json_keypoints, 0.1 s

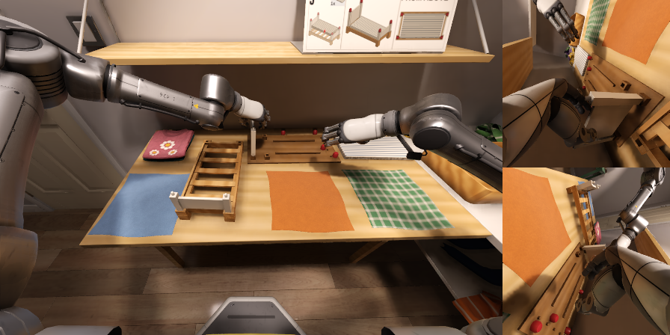R 601 -294 931, 66 1 -75, -1 100 0, 49, tips 13 18 134, 25 84 135, 7 84 135, -11 84 131. L 732 -9 920, 62 -2 -78, 3 100 0, 40, tips 14 -24 134, 25 -79 135, 6 -80 135, -11 -81 131. Base. Head 0 45. Camera 136 -1 1276, 70 0 -71, 0 -100 0
{"right": {"points": [521.5, -295.2, 1020.4, 601.7, -328.7, 930.7, 600.8, -259.6, 930.8], "thumb": [13.3, 18.4, 134.1], "index": [25.0, 83.5, 135.4], "middle": [6.8, 83.9, 135.4], "ring": [-11.1, 83.9, 131.0]}, "left": {"points": [657.2, -7.0, 1014.1, 733.1, 20.5, 920.4, 731.1, -39.2, 920.3], "thumb": [14.2, -23.6, 134.0], "index": [24.8, -78.9, 135.5], "middle": [6.0, -80.2, 134.9], "ring": [-11.0, -80.8, 131.3]}, "base": [0.0, 0.0, 0.000], "head": [0.001, 0.786]}

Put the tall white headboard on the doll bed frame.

{"right": {"points": [521.6, -295.3, 1020.4, 601.8, -328.7, 930.8, 600.9, -259.8, 930.8], "thumb": [13.4, 18.2, 134.1], "index": [25.0, 83.1, 135.4], "middle": [6.8, 83.0, 135.3], "ring": [-11.0, 84.0, 131.0]}, "left": {"points": [659.5, -6.9, 1009.2, 735.4, 20.9, 915.5, 733.4, -39.4, 915.4], "thumb": [13.9, -22.9, 134.1], "index": [24.8, -77.9, 135.5], "middle": [6.0, -81.2, 134.9], "ring": [-11.0, -79.9, 131.3]}}
